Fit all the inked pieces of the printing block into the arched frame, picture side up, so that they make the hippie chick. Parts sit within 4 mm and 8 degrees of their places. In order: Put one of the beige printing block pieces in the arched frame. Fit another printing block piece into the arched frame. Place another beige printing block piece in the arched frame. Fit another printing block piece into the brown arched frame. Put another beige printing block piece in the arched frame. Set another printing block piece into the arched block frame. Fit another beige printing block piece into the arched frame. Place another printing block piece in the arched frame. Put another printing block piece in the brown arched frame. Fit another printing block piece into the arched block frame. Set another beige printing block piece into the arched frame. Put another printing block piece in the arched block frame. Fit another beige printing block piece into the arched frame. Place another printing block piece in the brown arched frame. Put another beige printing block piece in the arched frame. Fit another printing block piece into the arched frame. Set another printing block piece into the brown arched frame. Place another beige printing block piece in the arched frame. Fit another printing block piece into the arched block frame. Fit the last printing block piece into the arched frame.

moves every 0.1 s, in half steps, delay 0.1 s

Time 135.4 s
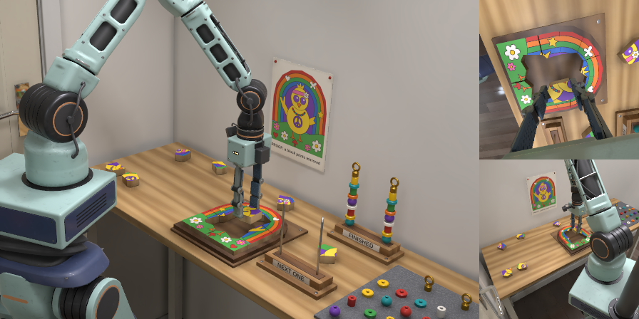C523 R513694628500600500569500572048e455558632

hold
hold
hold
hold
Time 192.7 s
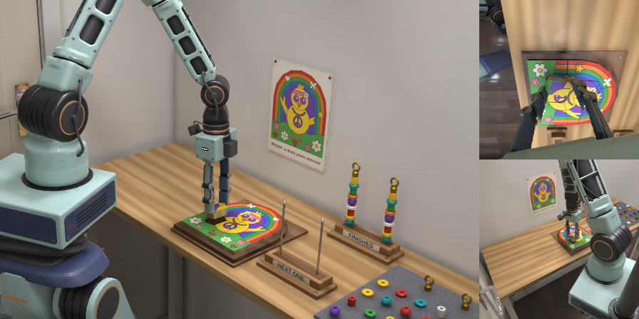C523 R495693632504600498554500584053e441551633

hold
hold
hold
R499502502
R497506501501500498500
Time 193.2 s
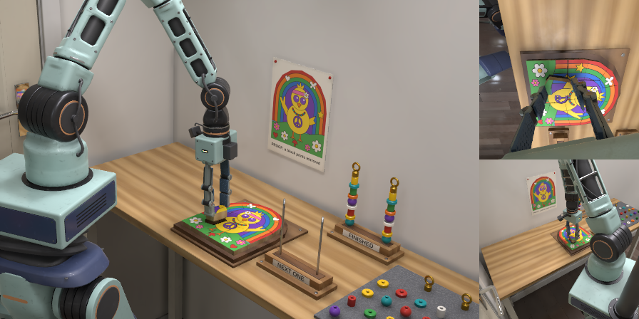C523 R495694632504600498555500583053e442552633

R497512501
R500518500
R500518500
R500516500
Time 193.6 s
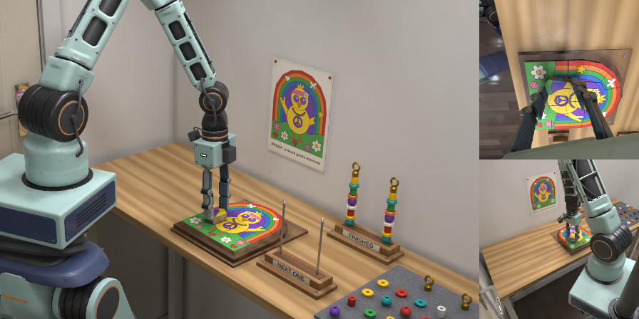C523 R495697632505600498555499583053e444553634

R498512499
R499510497
R500508500
hold
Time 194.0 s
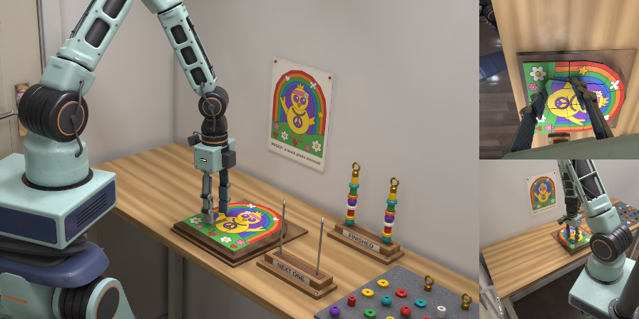C523 R495700632505600498555499583053e446555634

hold
hold
R500500500500500500510
R500500500500500500507
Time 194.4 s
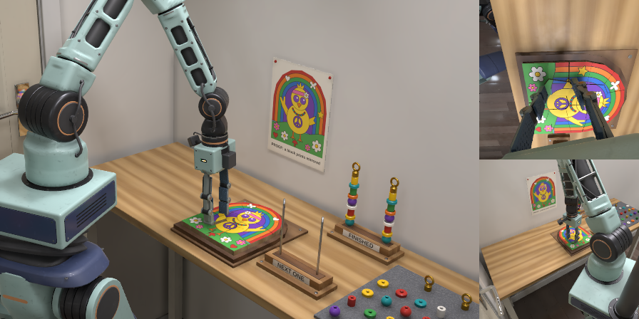C523 R495700632505600498555499583056e446555634

hold
hold
R500490500
R498472499
